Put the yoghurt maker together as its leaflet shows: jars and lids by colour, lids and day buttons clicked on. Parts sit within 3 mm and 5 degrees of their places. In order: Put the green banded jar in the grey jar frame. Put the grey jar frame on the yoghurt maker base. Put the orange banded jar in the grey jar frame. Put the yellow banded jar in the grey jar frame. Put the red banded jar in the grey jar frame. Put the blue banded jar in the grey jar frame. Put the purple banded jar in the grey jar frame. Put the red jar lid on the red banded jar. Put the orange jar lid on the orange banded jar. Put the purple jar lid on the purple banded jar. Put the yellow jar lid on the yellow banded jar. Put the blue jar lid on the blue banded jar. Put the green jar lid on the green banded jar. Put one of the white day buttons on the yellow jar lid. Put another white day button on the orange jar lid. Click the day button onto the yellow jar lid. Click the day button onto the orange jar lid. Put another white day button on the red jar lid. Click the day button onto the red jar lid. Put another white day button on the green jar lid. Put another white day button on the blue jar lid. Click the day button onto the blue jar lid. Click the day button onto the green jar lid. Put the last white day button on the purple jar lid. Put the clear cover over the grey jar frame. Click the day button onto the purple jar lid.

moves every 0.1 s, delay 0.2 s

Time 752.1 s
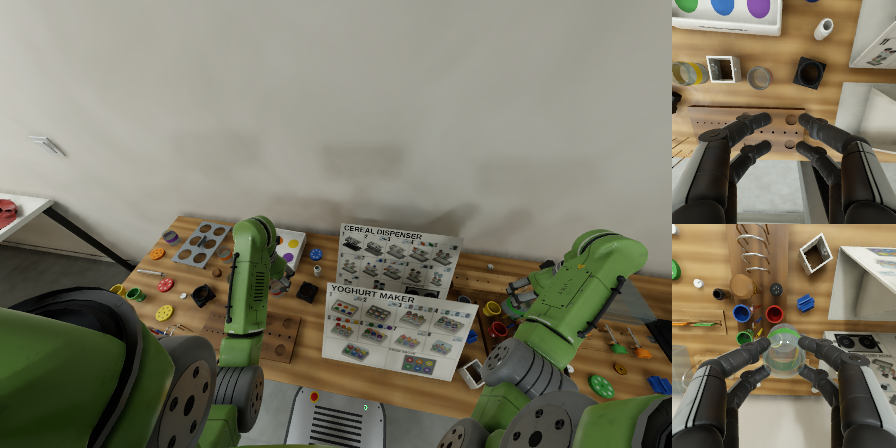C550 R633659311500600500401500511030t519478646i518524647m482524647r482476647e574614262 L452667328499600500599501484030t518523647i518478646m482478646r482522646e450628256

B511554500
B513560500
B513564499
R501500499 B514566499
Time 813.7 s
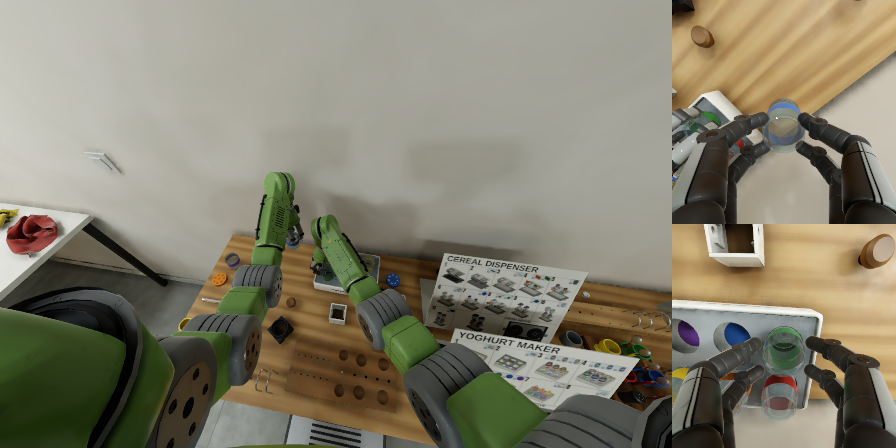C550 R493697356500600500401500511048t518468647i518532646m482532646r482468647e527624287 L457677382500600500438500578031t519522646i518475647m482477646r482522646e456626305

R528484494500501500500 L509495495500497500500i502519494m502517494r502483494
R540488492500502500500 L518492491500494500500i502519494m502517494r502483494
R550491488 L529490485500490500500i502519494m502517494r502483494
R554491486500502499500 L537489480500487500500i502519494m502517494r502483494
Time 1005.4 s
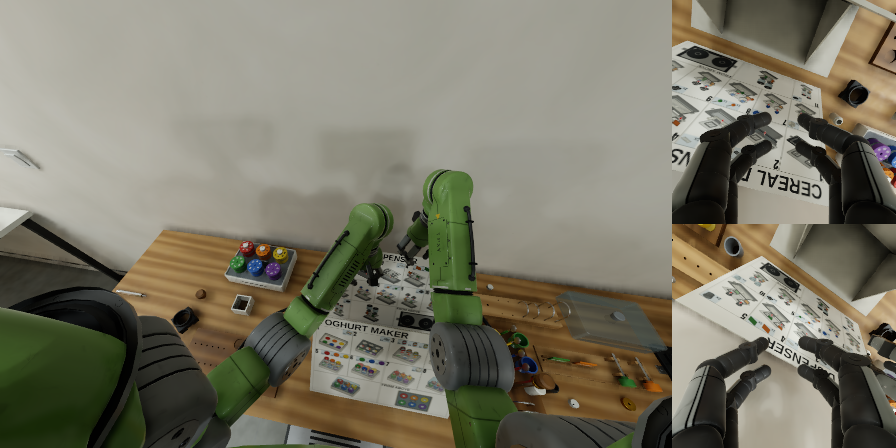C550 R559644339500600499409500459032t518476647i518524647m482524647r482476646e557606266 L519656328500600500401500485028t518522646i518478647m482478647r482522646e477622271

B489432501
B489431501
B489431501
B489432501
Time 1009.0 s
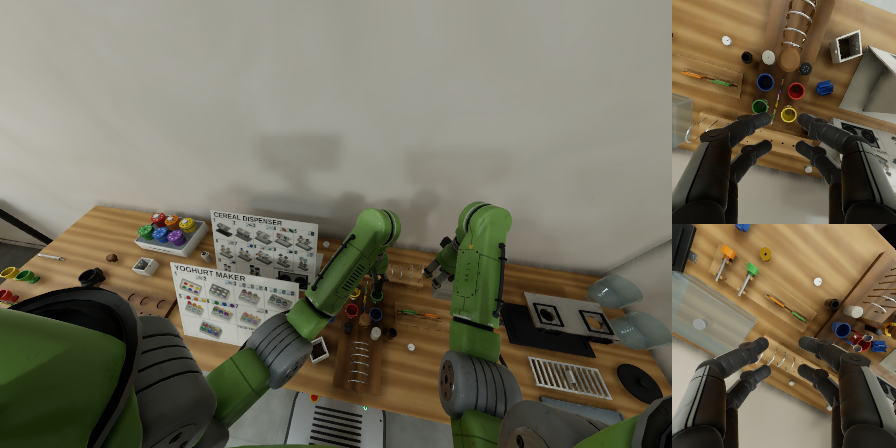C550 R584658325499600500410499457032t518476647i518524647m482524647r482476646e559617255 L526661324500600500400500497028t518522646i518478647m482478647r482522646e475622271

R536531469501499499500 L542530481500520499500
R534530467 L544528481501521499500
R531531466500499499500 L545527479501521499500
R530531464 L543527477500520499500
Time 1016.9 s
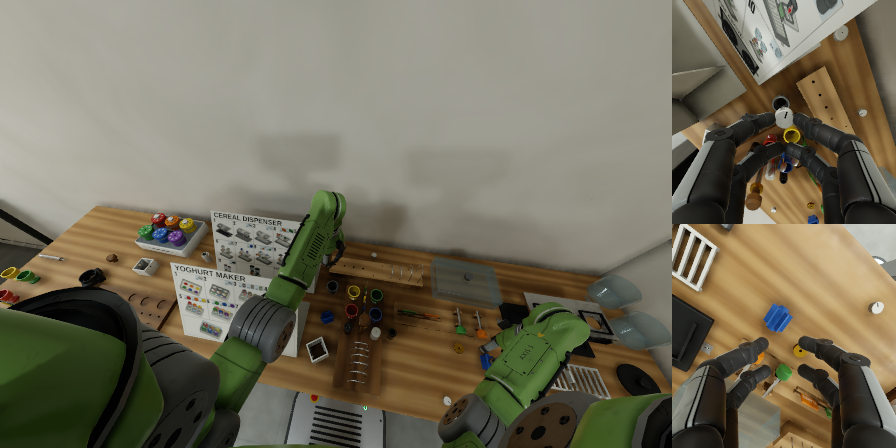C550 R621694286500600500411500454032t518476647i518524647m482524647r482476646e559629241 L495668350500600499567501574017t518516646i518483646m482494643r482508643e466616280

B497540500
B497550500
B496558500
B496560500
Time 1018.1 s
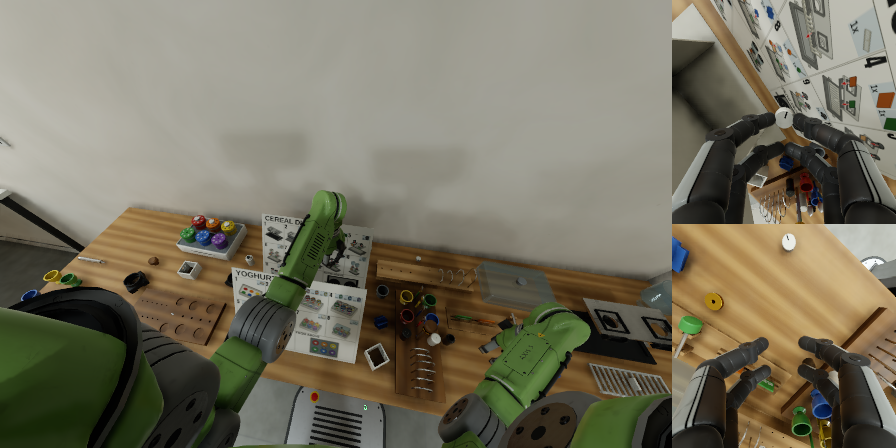C550 R623693286500600500411500454032t518476647i518524647m482524647r482476646e562629241 L497668350501600499567500574017t518516646i518483646m482494643r482508643e469616280

L501500499
hold
hold
hold
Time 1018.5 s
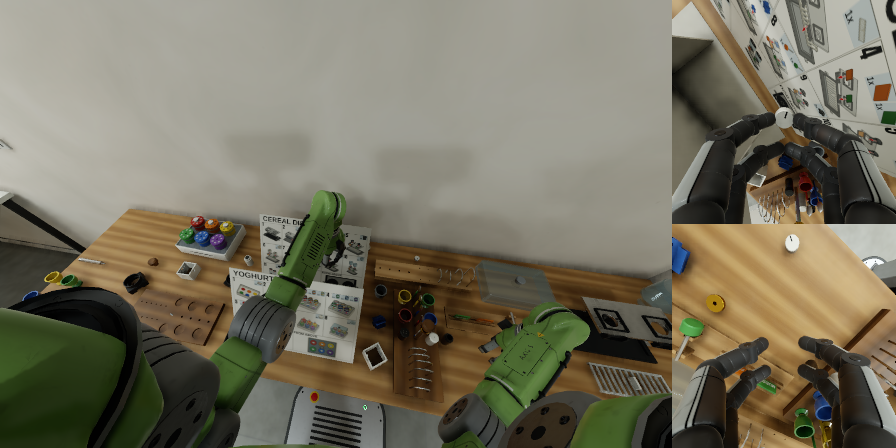C550 R621694286499600500411499454032t518476647i518524647m482524647r482476646e558629241 L495669350500600499567501574017t518516646i518483646m482494643r482508643e465616280

hold
hold
hold
R505500494e501506500 Le500505501
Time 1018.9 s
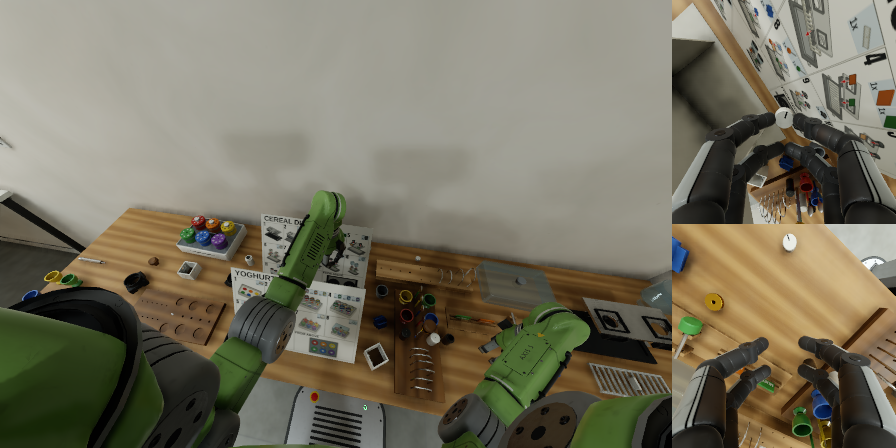C550 R622694286500600500411500454032t518476647i518524647m482524647r482476646e560629241 L496669350500600499567501574017t518516646i518483646m482494643r482508643e467616280

R509499487e502506499
R513499477e501503497
R515499469e500498496
R514503461500499500500e498498494 Le500500501
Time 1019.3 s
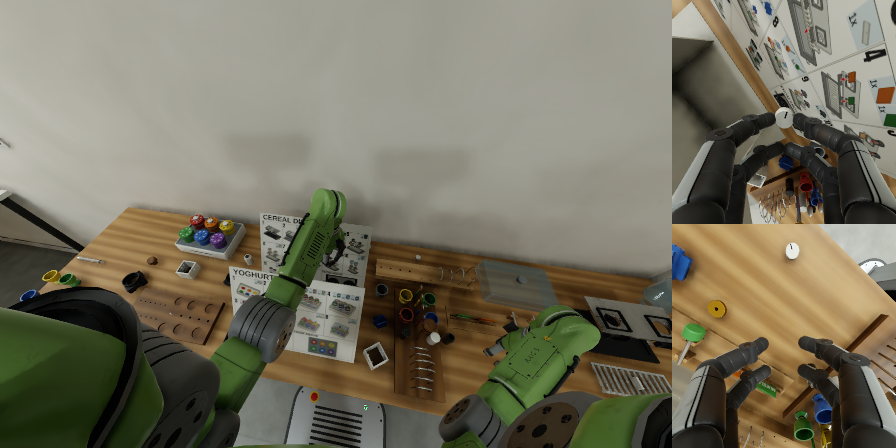C550 R625692282500600500411500454032t518476647i518524647m482524647r482476646e560629240 L496667350500600499567501574017t518516646i518483646m482494643r482508643e466615280

R513506458
R511517461
R509525469
R505520482
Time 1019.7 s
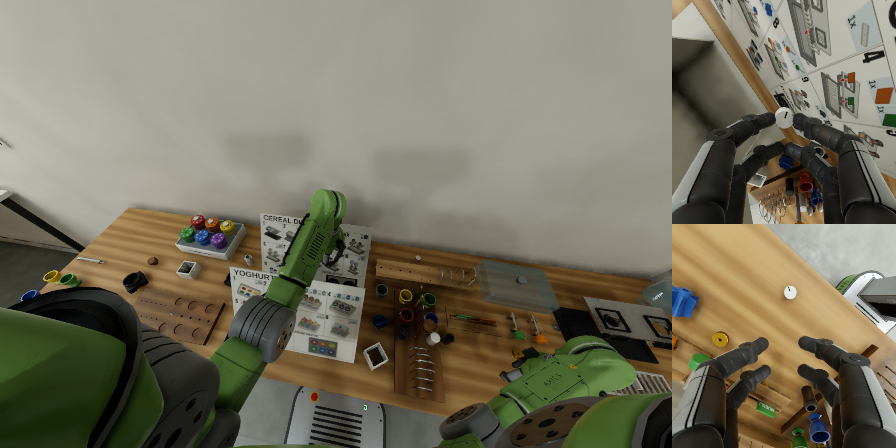C550 R631696266499600501412500453032t518476647i518524647m482524647r482476646e559629238 L496667350500600499567501574017t518516646i518483646m482494643r482508643e466616280

R502509492
R501506495500499499500
R500509493
R501517489
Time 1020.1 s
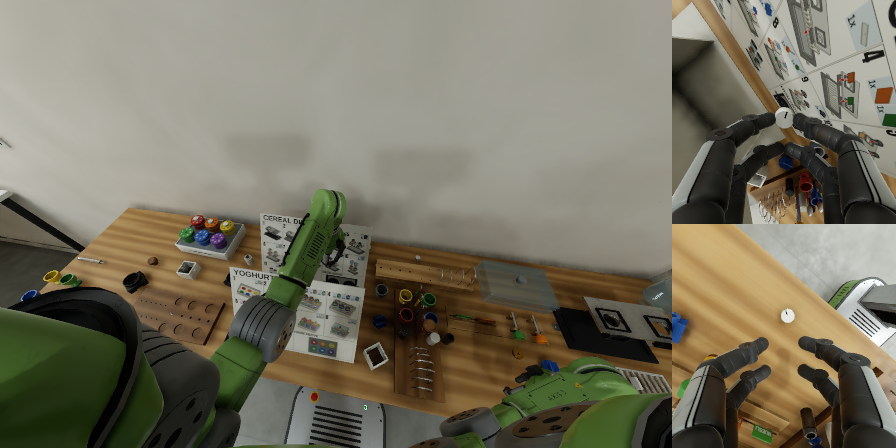C550 R632702261499600500412500453032t518476647i518524647m482524647r482476646e559631238 L496667350500600499567501574017t518516646i518483646m482494643r482508643e466616280

R502522487
R502516491
hold
hold
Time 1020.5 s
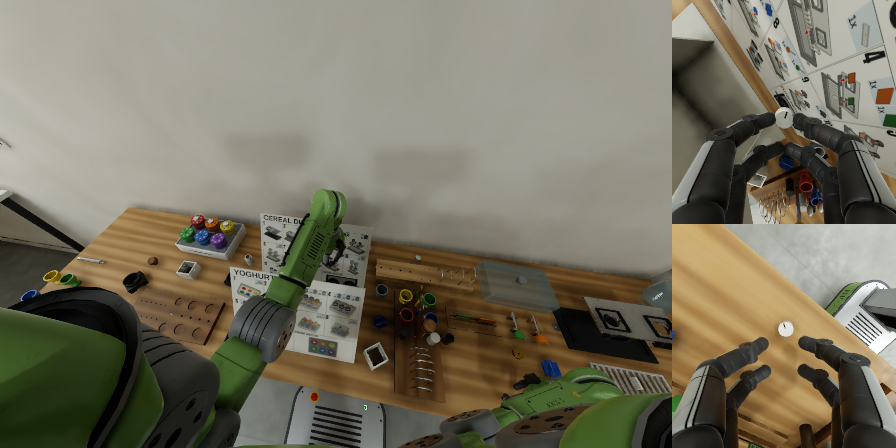C550 R634709257499600500412500452032t518476647i518524647m482524647r482476646e560633237 L496667350500600499567501574017t518516646i518483646m482494643r482508643e466616280

hold
R499499499
hold
hold
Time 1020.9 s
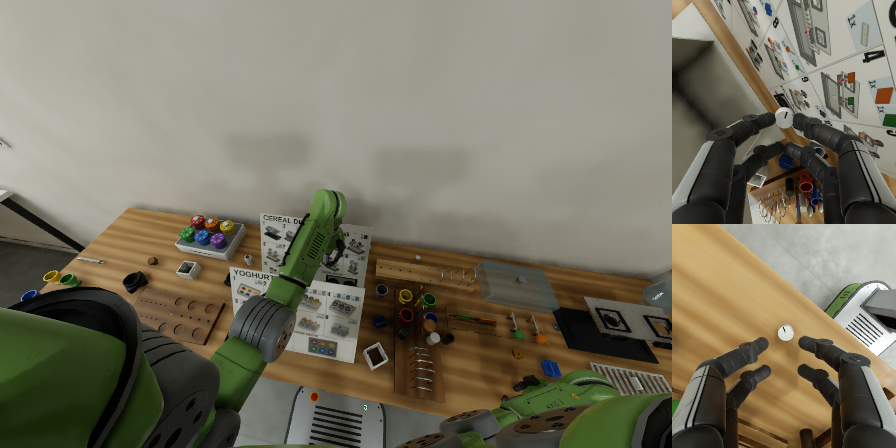C550 R634710256500600500412500452032t518476647i518524647m482524647r482476646e560633237 L496667350500600499567501574017t518516646i518483646m482494643r482508643e466616280

hold
R498505499
R497510498
R497511498499499500500
R499508498
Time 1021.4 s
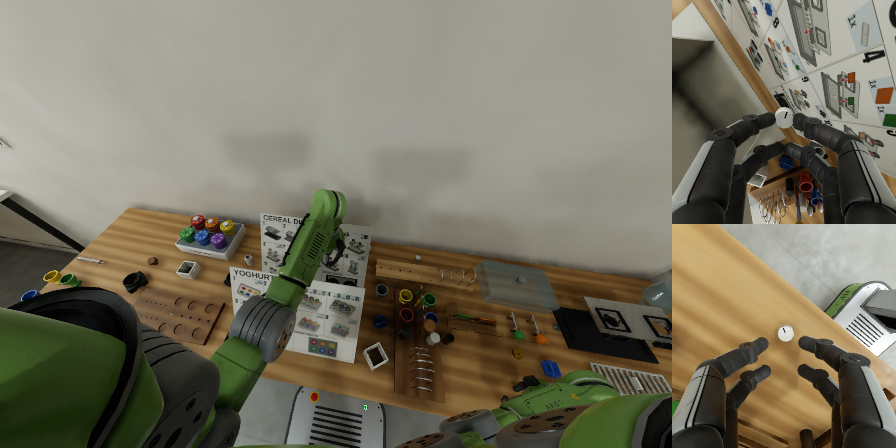C550 R633712256500600500412500452032t518476647i518524647m482524647r482476646e560634237 L496667350500600499567501574017t518516646i518483646m482494643r482508643e466616280

R499509499
R499512499
R499511499
R500506499
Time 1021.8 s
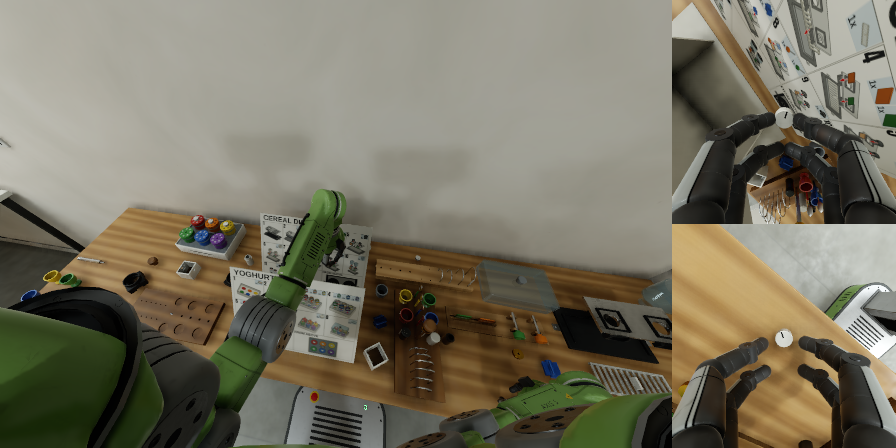C550 R633716256500600499413499452032t518476647i518524647m482524647r482476646e561635237 L496667350500600499567501574017t518516646i518483646m482494643r482508643e466616280

R499503499
R499501500
hold
hold
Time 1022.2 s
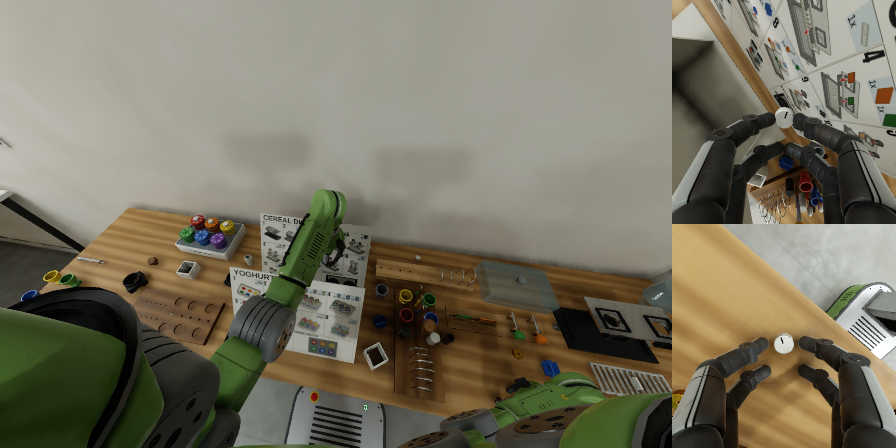C550 R633719256500600499412499452032t518476647i518524647m482524647r482476646e561636238 L496667350500600499567501574017t518516646i518483646m482494643r482508643e466616280

hold
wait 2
Rt500505500i500495500m500495500r500505500 L493495497501503500500
R498500500m500490500r500510500 L486490494501506500500
Rt500505500i500495500m500495500r500504500 L478484490501509500500
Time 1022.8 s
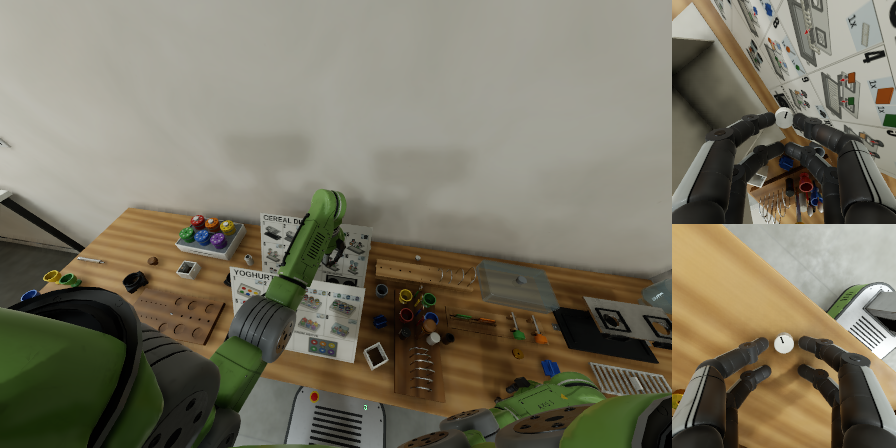C550 R633719256500600499412500452031t518477647i518524647m482523646r482477646e561636237 L495667350500600500568500573017t518516646i518483646m482494643r482508643e466616280

Rt500505500i500495500m500495500r500504500 L474481488500511500500e489498488
Rt500505500i500495500m500497500r500503500 L477484489500510500500e492500491
R499499499t500501500i500499500m500499500r500501500 L482488492499508500500e494501494
Rt500504498i500494498m500495498r500505498 L481486493499509500500e494498496
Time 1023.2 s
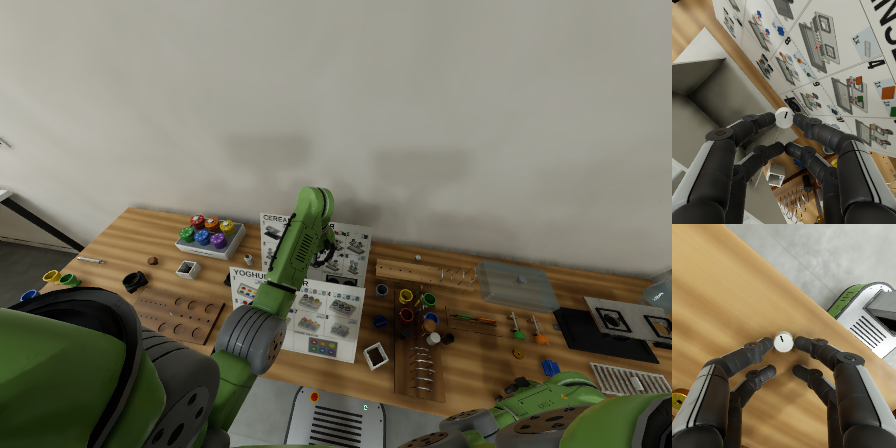C550 R633718256500600499412500452020t518482647i518518647m482516647r482483646e561636238 L486660346500600501578499563017t518516646i518483646m482494643r482508643e462614275

Rt500507497i500489496m500491497r500509497 L479483493499510500500e494497495
Ri500490496m500491497 L485488494500507501500e496496497
Rt500507498i500490496 Le499498499
R500495499r500503499
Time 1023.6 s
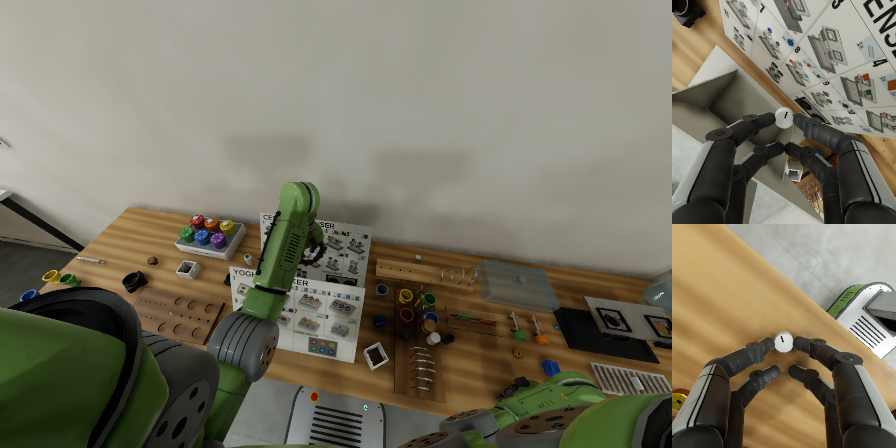C550 R633718256500600499412499452017t518483646i518517646m482509644r482491644e561636237 L479654344500600501584499553017t518516646i518483646m482494643r482508643e459614272

R500490499i500490497m500498499
R500481500 L499499500
R499474500500498500500
R500465501500495500500
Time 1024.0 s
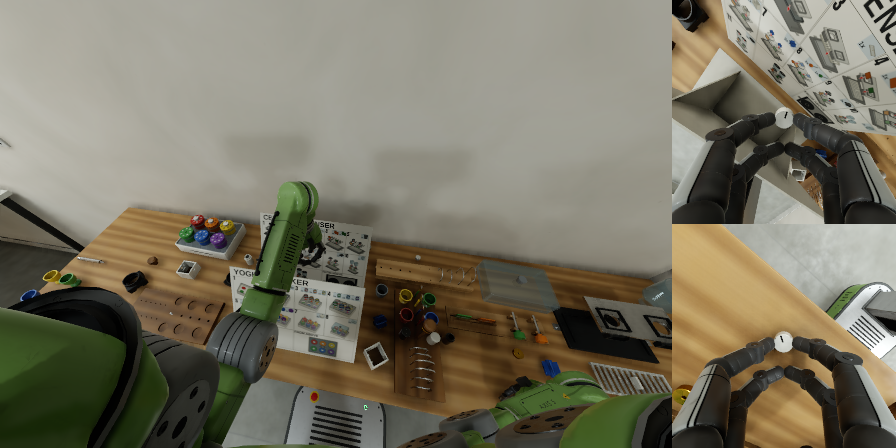C550 R633714256500600499412500452017t518483647i518517646m482507643r482492644e560635237 L479654344500600500585500553017t518516646i518483646m482494643r482508643e460614272

R500458504500492500500
R501452508500490500500
R501449513500488500500
R502449519500488501500
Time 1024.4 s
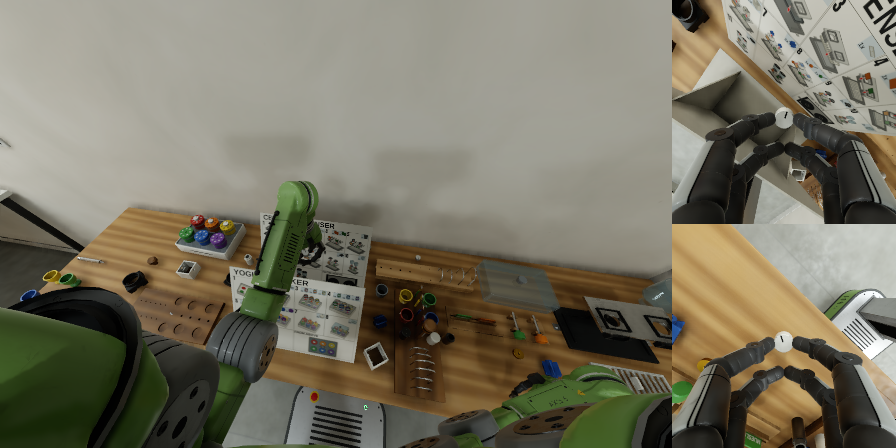C550 R633698258501600500418500443017t518483647i518517646m482507643r482492644e559630237 L478654344500600500585500553017t518516646i518483646m482494643r482508643e460614272

R502451525500488501500
R501455532500487501500
R500459538500487501500
R497464542500488501500e517489515
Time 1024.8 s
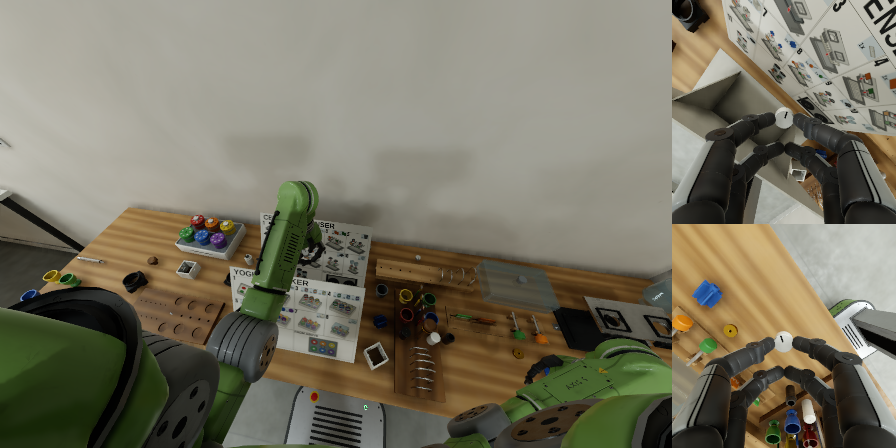C550 R634678268501600500429500429017t518483647i518517646m482507643r482492644e562623240 L478654344500600500585500553017t518516646i518483646m482494643r482508643e460614272

R494468544500488501500e515492516
R489471545501488500500
R484472545501488500500e509490517
R478474543501488501500e505491517
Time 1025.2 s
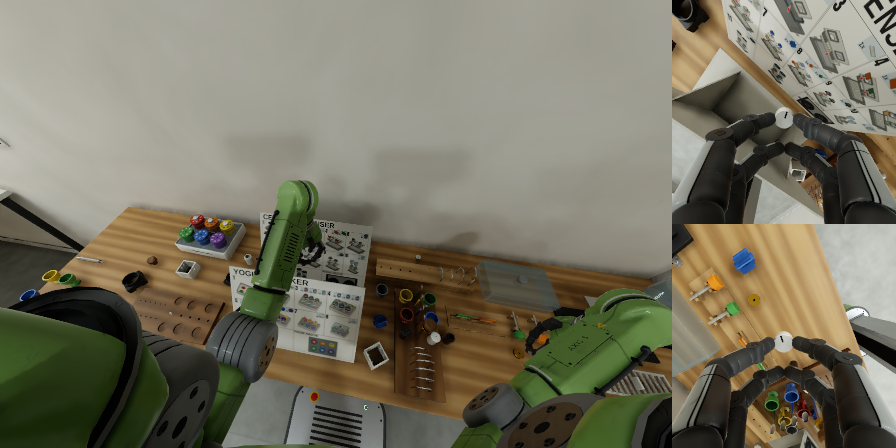C550 R632664287501600499443500418017t518483647i518517646m482507643r482492644e568618246 L478654344500600500585500553017t518516646i518483646m482494643r482508643e459613272

R475474542500487501500e503491517
R471475540500487500500e500490517
R468477539501488500500
R466478538501488501500
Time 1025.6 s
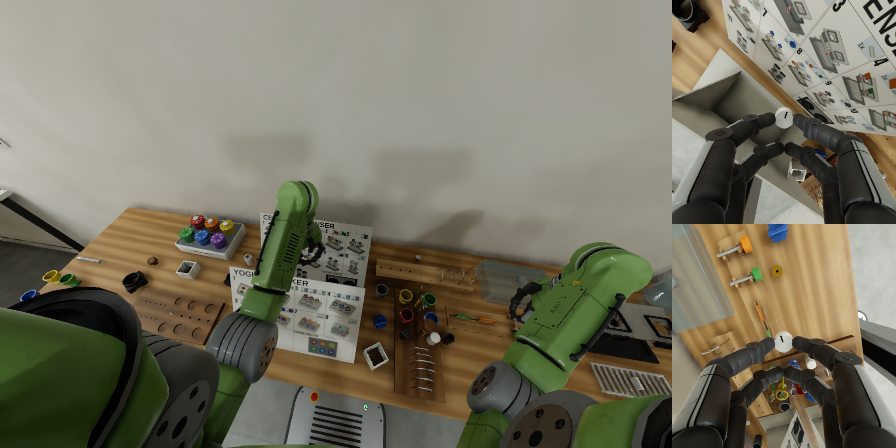C550 R622654305501600499458499409017t518483647i518517646m482507643r482492644e569615253 L478654344500600500585500553017t518516646i518483646m482494643r482508643e460614272

R466478538501488501500
R467483540500488500500e498491523
R467487542500488500500
R466490542501488501500
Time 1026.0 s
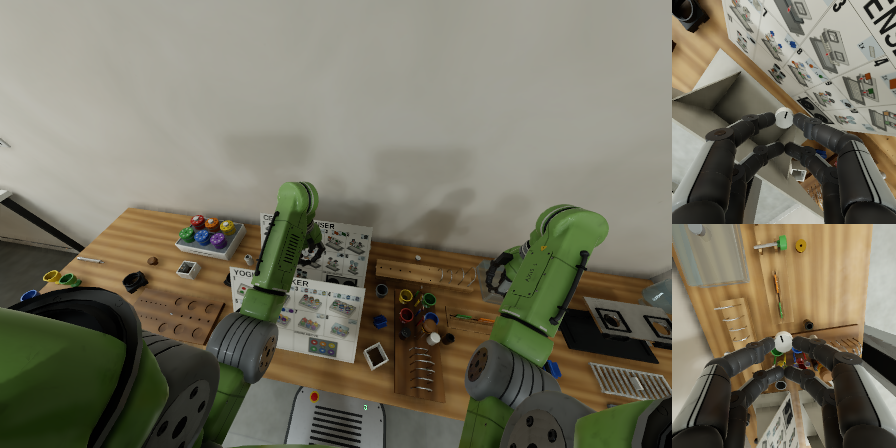C550 R608646321501600499475499403017t518483647i518517646m482507643r482492644e568609261 L478654344500600500585500553017t518516646i518483646m482494643r482508643e460614272

R465491539501488501500
R473494527501491500500
R481496517501494500500
R482497517501494500500
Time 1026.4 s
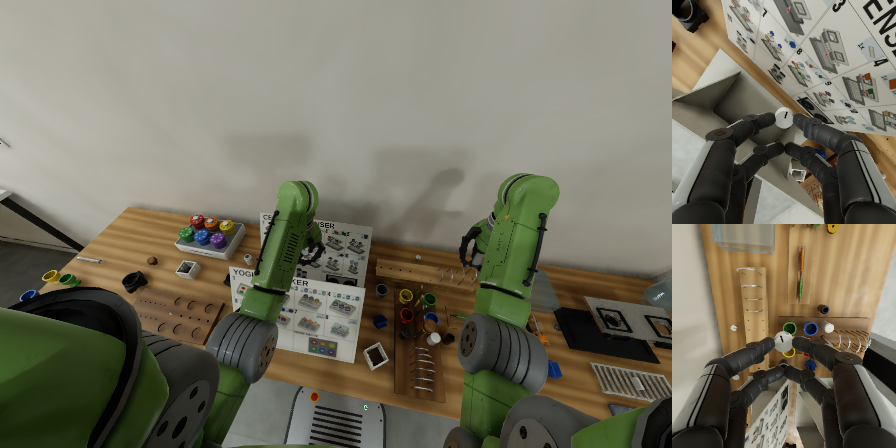C550 R595642337501600499491499400017t518483647i518517646m482507643r482492644e566606270 L478654343500600500585500553017t518516646i518483646m482494643r482508643e460613271

R479498520501493501500e495496516
R484499515e496496511
Re498499504
hold
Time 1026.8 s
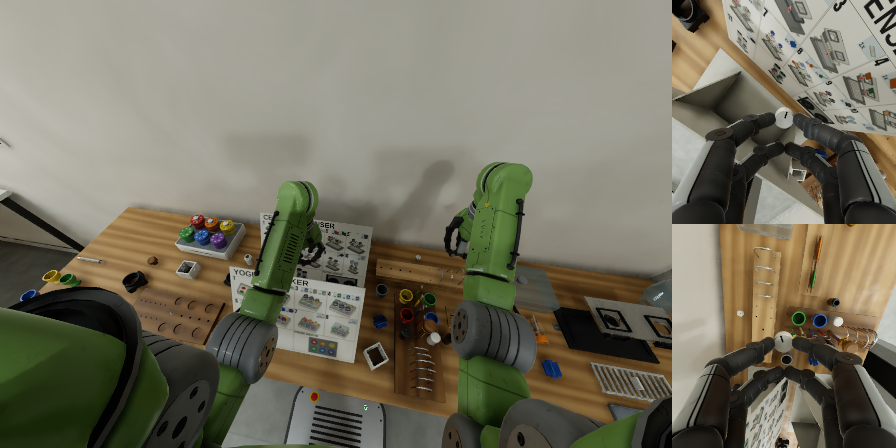C550 R588642344500600499498499400017t518483647i518517646m482507643r482492644e565604275 L478654344500600500585500553017t518516646i518483646m482494643r482508643e460614272

hold
hold
hold
R500499499
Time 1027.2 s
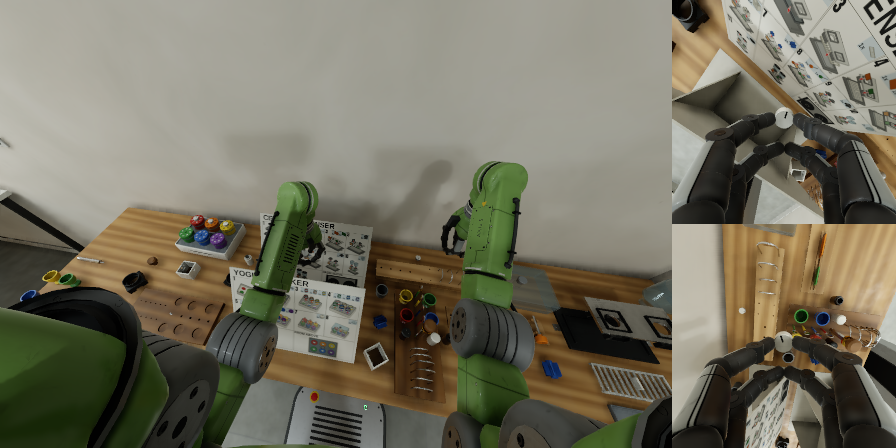C550 R587642344500600500498500400017t518483647i518517646m482507643r482492644e565605275 L478654343500600500585500553017t518516646i518483646m482494643r482508643e460614271

R500499499 L500500498
hold
R500499498
L499499499
hold
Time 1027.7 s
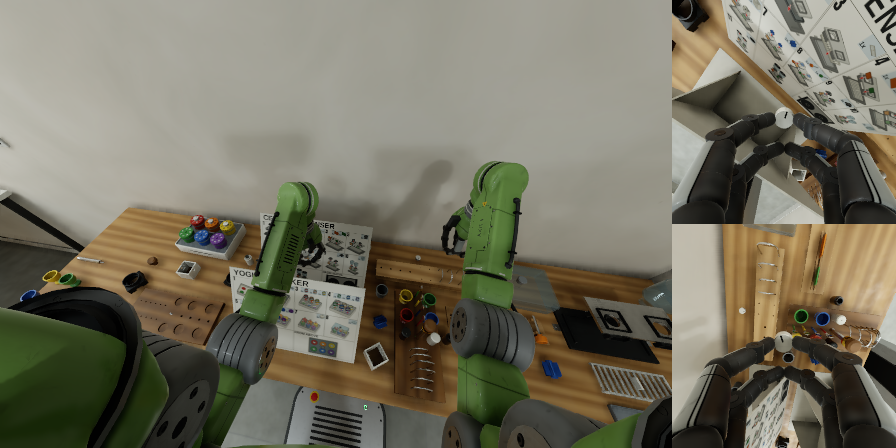C550 R588642344500600500498500400017t518483647i518517646m482507643r482492644e565605275 L479654343500600500585500553017t518516646i518483646m482494643r482508643e460614271

B500502500
B502507500
B504514500
B506522500
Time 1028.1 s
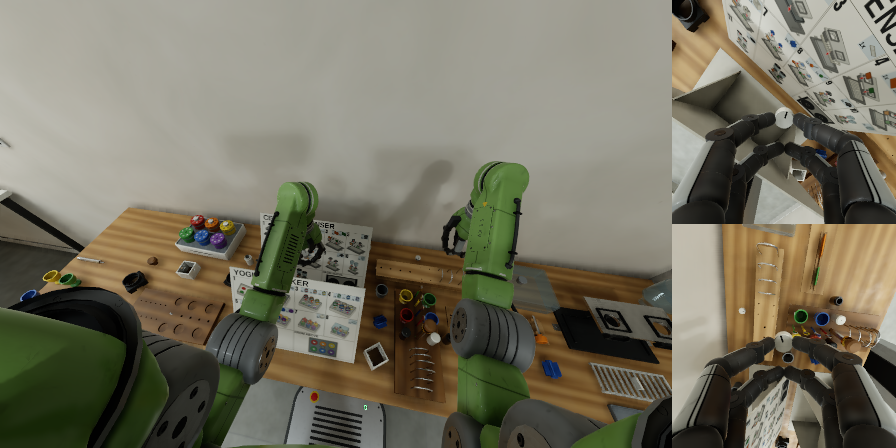C550 R587642344500600500498500400017t518483647i518517646m482507643r482492644e564605275 L478654343500600500585500553017t518516646i518483646m482494643r482508643e459614272

B507530500
B509537500
L497500499500500499500 B511543500
B513549500
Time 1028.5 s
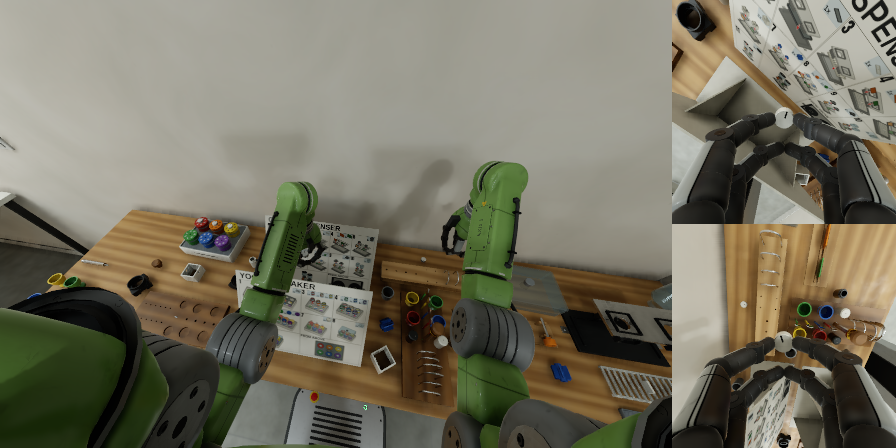C550 R587642345500600500498500400017t518483647i518517646m482507643r482492644e561605276 L477654344499600500585500553017t518516646i518483646m482494643r482508643e456614273

B514554500
B515558500
B516562500
B517566499
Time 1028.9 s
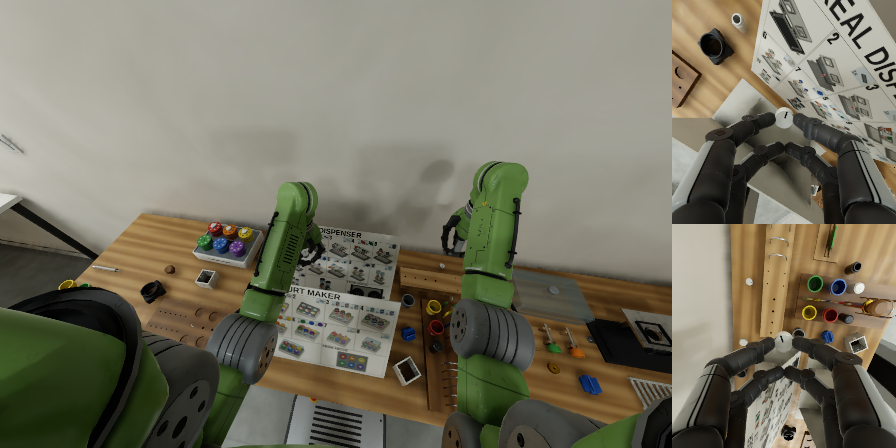C550 R587642344500600500498500400017t518483647i518517646m482507643r482492644e564605275 L478654343500600500585500553017t518516646i518483646m482494643r482508643e459614272

B517568499
B517569500
B517570500
L499499499 B518569500
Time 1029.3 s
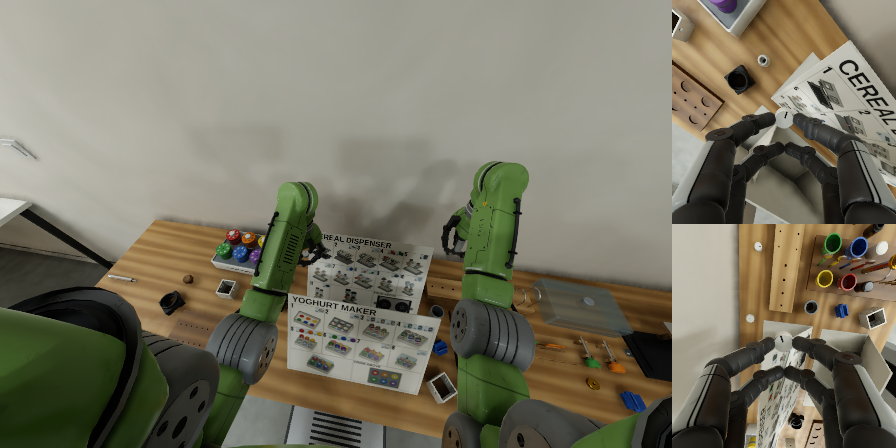C550 R588642344500600500498500400017t518483647i518517646m482507643r482492644e561605276 L478654343500600500585500553017t518516646i518483646m482494643r482508643e456614273

B518567500
B517565500
B516562499
B515558499
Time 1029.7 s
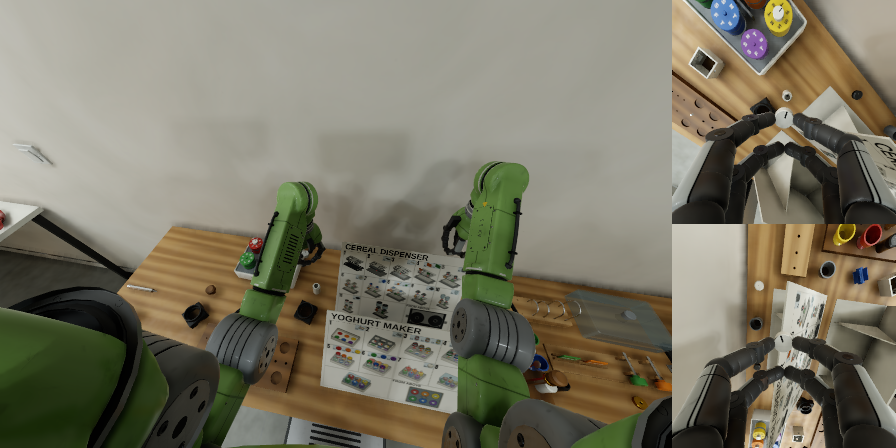C550 R588642344500600500498500400017t518483647i518517646m482507643r482492644e562605276 L479654343500600500585500553017t518516646i518483646m482494643r482508643e457614273

B513553500
B512548500
B510542500
B509535500
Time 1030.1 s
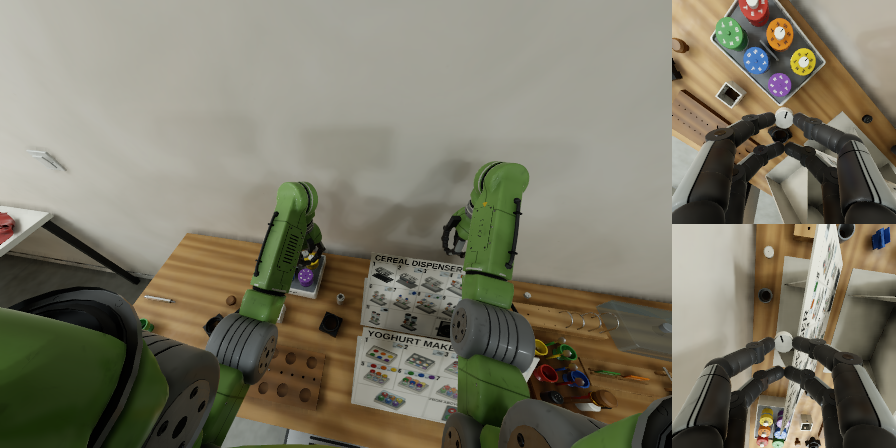C550 R588642344500600500498500400017t518483647i518517646m482507643r482492644e566604274 L479654343500600500585500553017t518516646i518483646m482494643r482508643e460614271

B507528500
B506521500
B503513500
B501506500
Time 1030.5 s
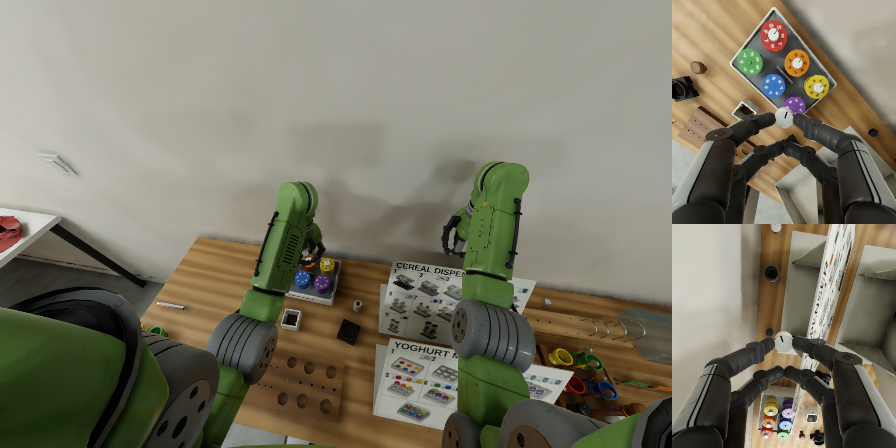C550 R588642344500600500498500400017t518483647i518517646m482507643r482492644e565605275 L479654343501600500585499553017t518516646i518483646m482494643r482508643e460614271

hold
hold
hold
hold
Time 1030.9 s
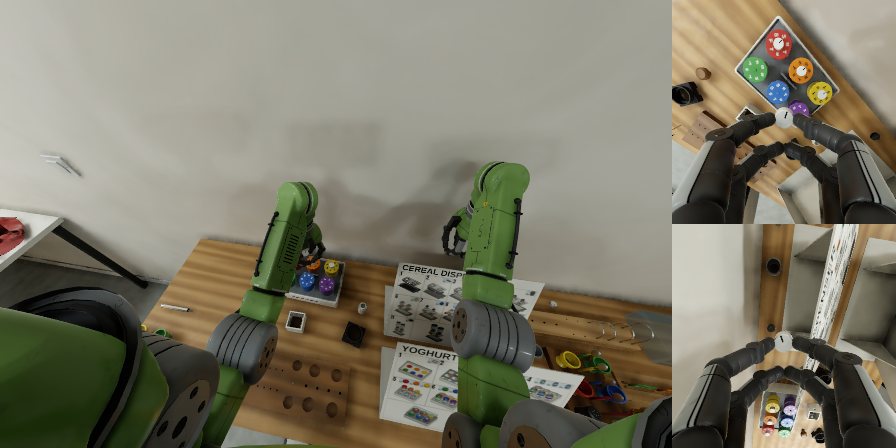C550 R588642344500600500498500400017t518483647i518517646m482507643r482492644e565605274 L479654343500600500585500553017t518516646i518483646m482494643r482508643e460614271

hold
hold
hold
hold
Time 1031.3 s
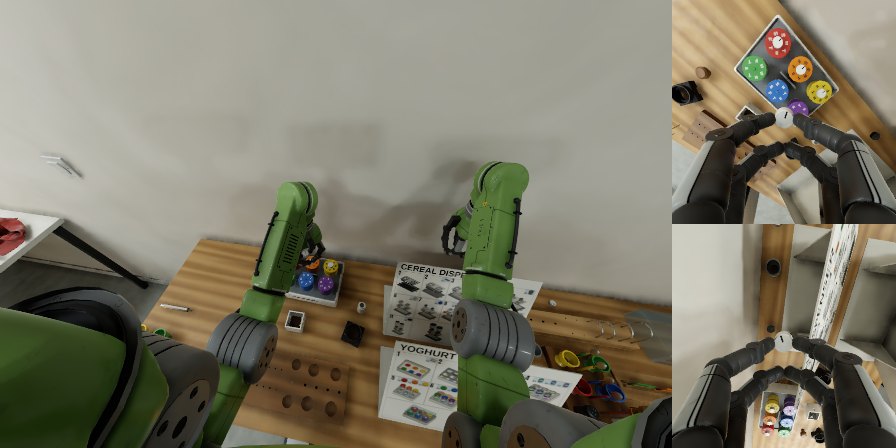C550 R588642344500600500498500400017t518483647i518517646m482507643r482492644e565605275 L478654343500600500585500553017t518516646i518483646m482494643r482508643e460614271

hold
R491499497500498500500 L492504500500501500500
R480499495500495500500 L483509502500503500500
R467498493500492500500 L472516503500504500500
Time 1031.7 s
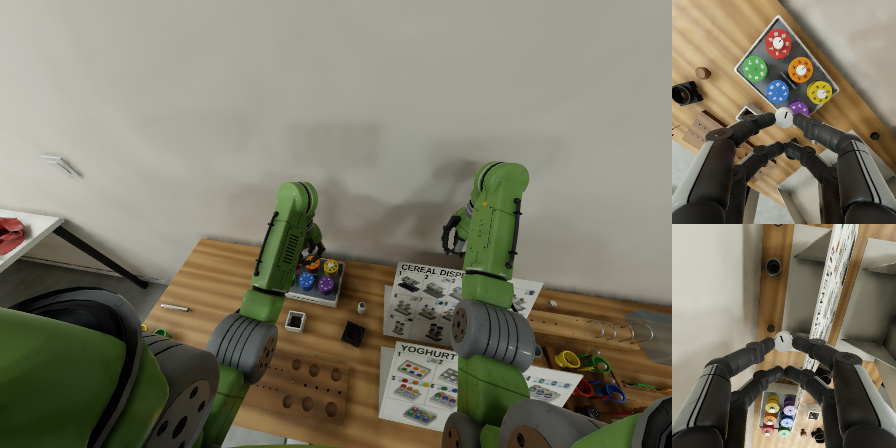C550 R588642344500600500498500400017t518483647i518517646m482507643r482492644e565605275 L478654343500600500585500553017t518516646i518483646m482494643r482508643e460614271

R458498491500491500500 L464521505500505500500
R450499492500489500500 L459527506500506500500
R446500493500487500500 L456530507501507500500
R444502497500487500500 L455531507501508500500
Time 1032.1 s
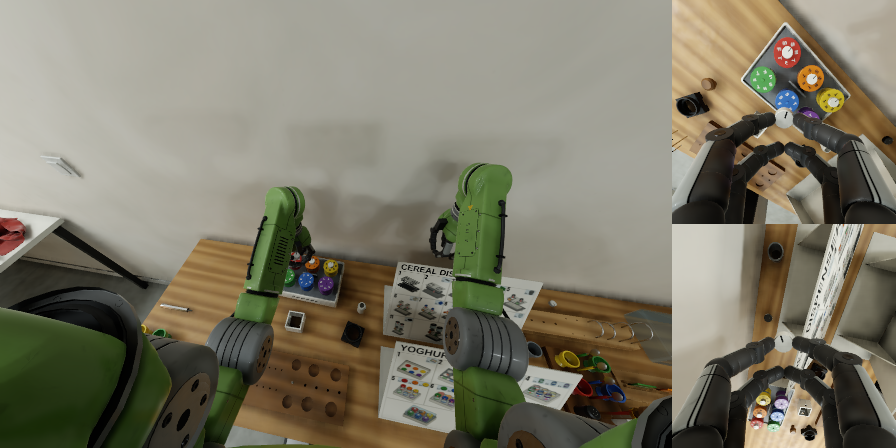C550 R573641341500600500510500400017t518483647i518517646m482507643r482492644e558605269 L466662345500600499588500548017t518516646i518483646m482494643r482508643e456618271

R444505500500487501500e490501499 L454530507501508501500e490515505
R444507502499487501500 L453528507501507501500
R445508502499487501500 L453525506501507501500
R445508502500487500500 L464517504501505501500
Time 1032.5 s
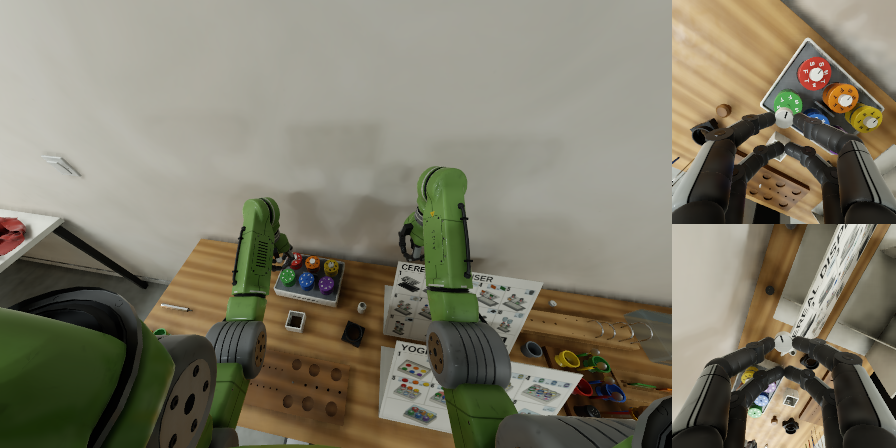C550 R550642341500600500529500404017t518483647i518517646m482507643r482492644e550605268 L448674349500600500593500538017t518516646i518483646m482494643r482508643e452623273

R445511500500487501500 L476511502501504501500
R446512499501487501500 L477511502501504501500
R447515499501487501500e481505505 L474514503500504500500
R448518499501487501500 L481510502500503500500
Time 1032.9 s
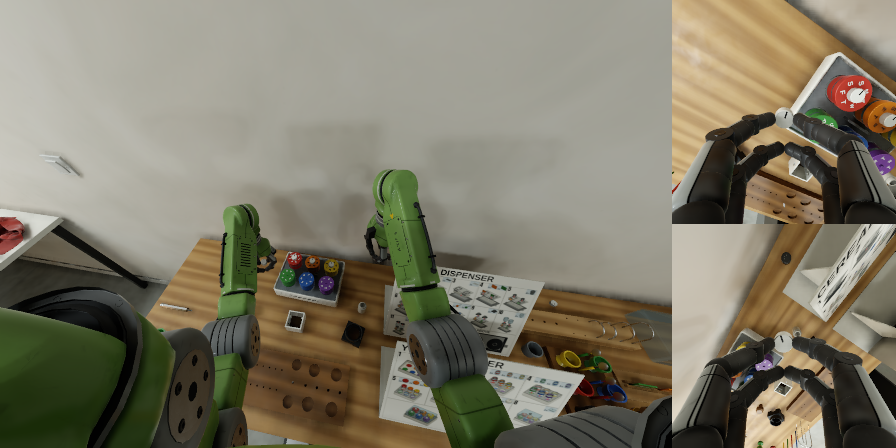C550 R527646342501600499546499411017t518483647i518517646m482507643r482492644e543608270 L434681350500600500595500531017t518516646i518483646m482494643r482508643e449624275

R449522498500487501500
R452526497500487501500 L500499499501500501500
R454529496501487501500
R456532496501486501500
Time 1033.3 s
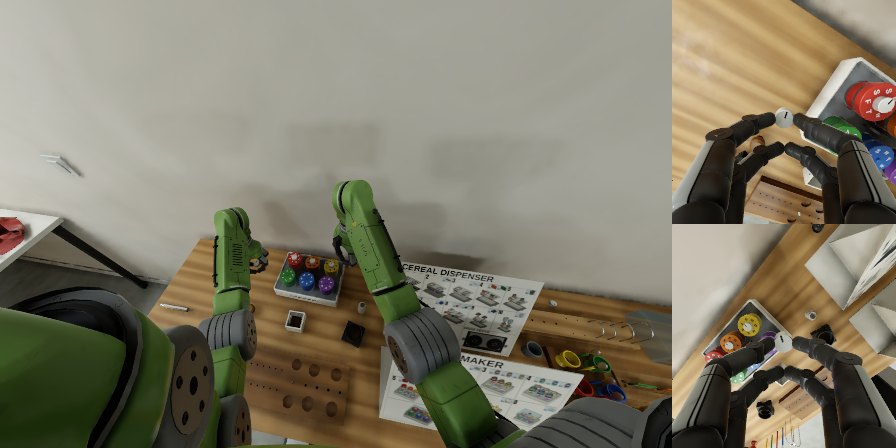C550 R508654341501600499560499420017t518483647i518517646m482507643r482492644e536610272 L428685351500600500596500528017t518516646i518483646m482494643r482508643e447625277

R458534495501486502500
R459537495501487502500
R463536495501488501500
R477524496501492501500
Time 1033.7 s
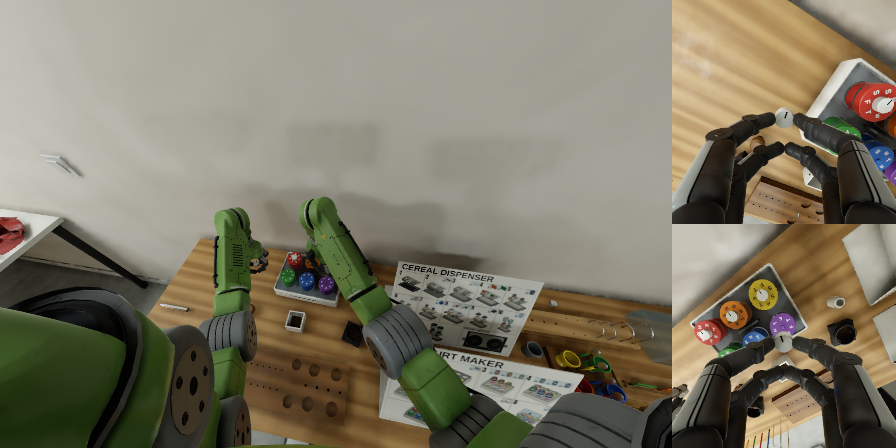C550 R487669340501600499576499435017t518483647i518517646m482507643r482492644e526616275 L428685351500600500596500528017t518516646i518483646m482494643r482508643e448625276

R491510498
R496506499501498502500
R492510498501497501500
R485519496500494500500
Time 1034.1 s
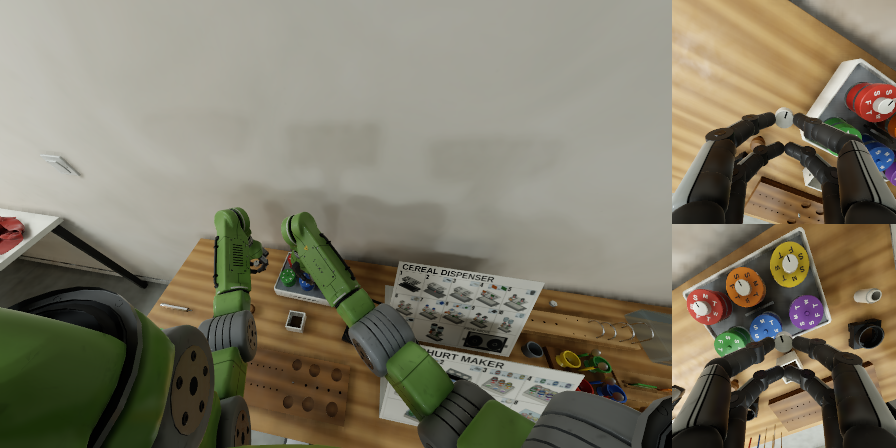C550 R478677339501600500582499443017t518483647i518517646m482507643r482492644e523618276 L428685351500600500596500528017t518516646i518483646m482494643r482508643e448625276

R480523496500493500500
R485517497500495501500
hold
hold
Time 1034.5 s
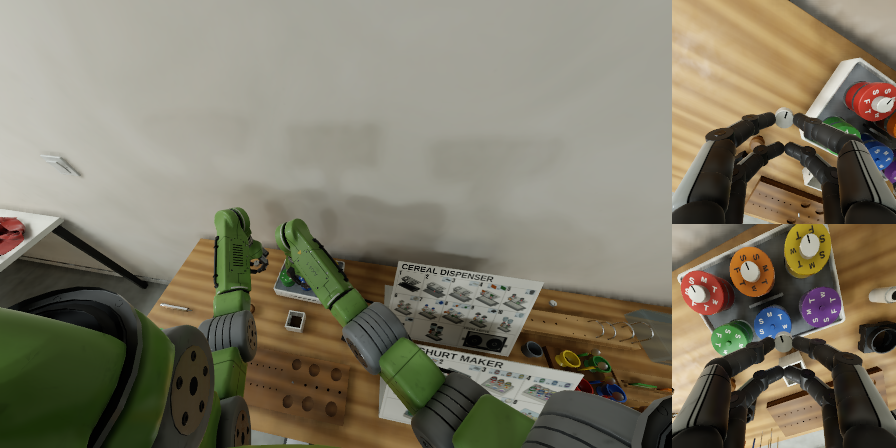C550 R471685338501600499587499450017t518483647i518517646m482507643r482492644e518619277 L428685351500600500596500528017t518516646i518483646m482494643r482508643e448625276

hold
hold
hold
hold
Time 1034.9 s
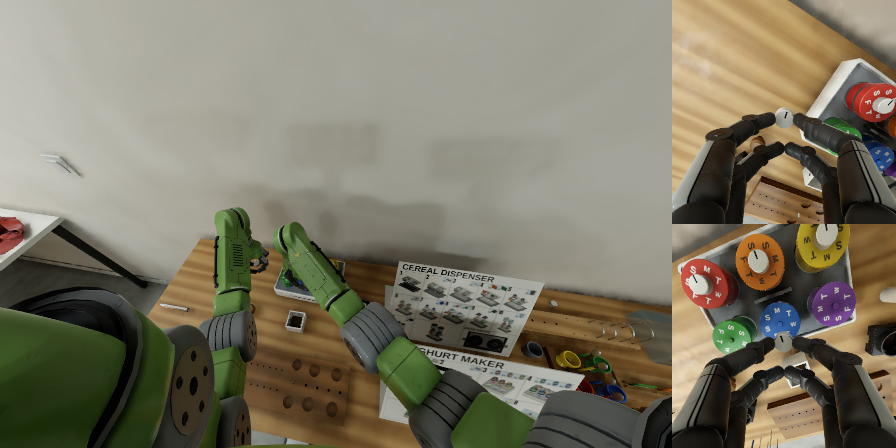C550 R471686338500600500587500451017t518483647i518517646m482507643r482492644e519619277 L428685351500600500596500528017t518516646i518483646m482494643r482508643e448625276

hold
hold
hold
R502499499 L502499499
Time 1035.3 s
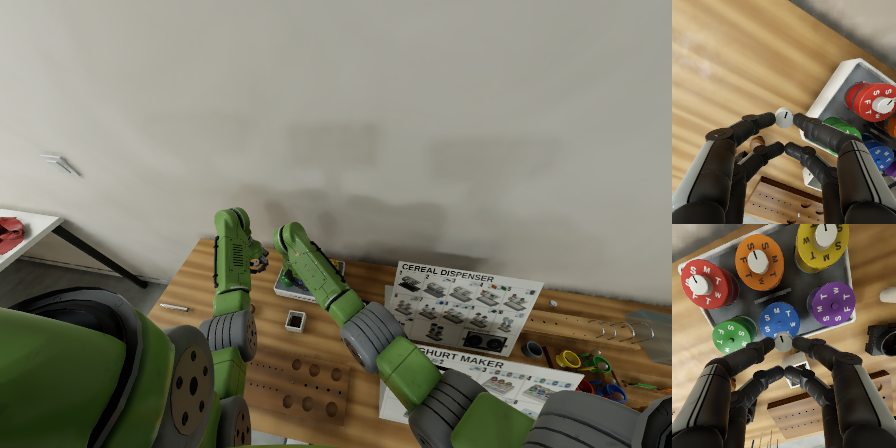C550 R471686338500600500587500451017t518483647i518517646m482507643r482492644e519619277 L428685351500600500596500528017t518516646i518483646m482494643r482508643e448625276

hold
hold
R501500499
hold
